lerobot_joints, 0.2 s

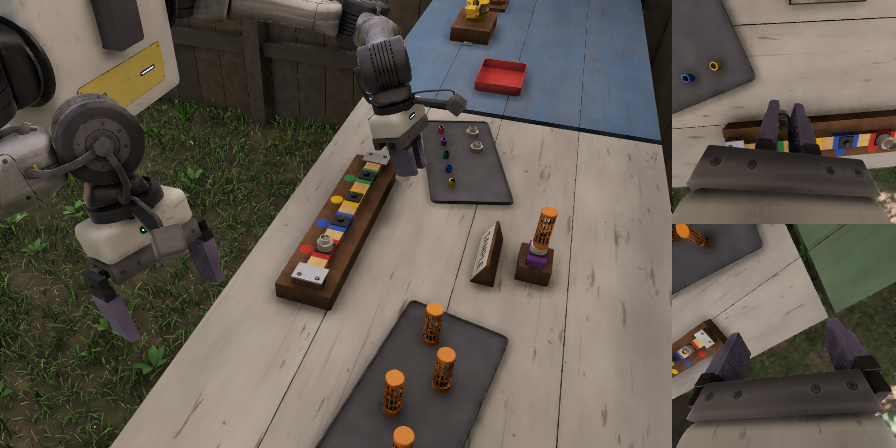R joints 87 77 -75 130 80 -95 -109, 419 -372 204, 29 -11 -95, -35 -94 0, 94. L joints 71 33 -73 107 -120 90 56, 550 107 100, 33 -7 -94, -21 -98 0, 15. Torso joints 248. Camera 728 -689 628, -28 72 -63, 93 36 0
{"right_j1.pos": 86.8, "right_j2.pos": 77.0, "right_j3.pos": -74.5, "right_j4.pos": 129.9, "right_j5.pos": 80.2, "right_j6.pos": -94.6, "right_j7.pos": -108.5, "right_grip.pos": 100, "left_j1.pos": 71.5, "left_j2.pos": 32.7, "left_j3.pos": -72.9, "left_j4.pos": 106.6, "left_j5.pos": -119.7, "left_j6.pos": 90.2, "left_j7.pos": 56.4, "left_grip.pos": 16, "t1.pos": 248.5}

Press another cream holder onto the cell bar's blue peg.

{"right_j1.pos": 86.8, "right_j2.pos": 77.0, "right_j3.pos": -74.5, "right_j4.pos": 129.9, "right_j5.pos": 80.2, "right_j6.pos": -94.6, "right_j7.pos": -108.6, "right_grip.pos": 100, "left_j1.pos": 71.7, "left_j2.pos": 28.0, "left_j3.pos": -73.9, "left_j4.pos": 109.3, "left_j5.pos": -120.1, "left_j6.pos": 92.3, "left_j7.pos": 59.1, "left_grip.pos": 9, "t1.pos": 248.5}
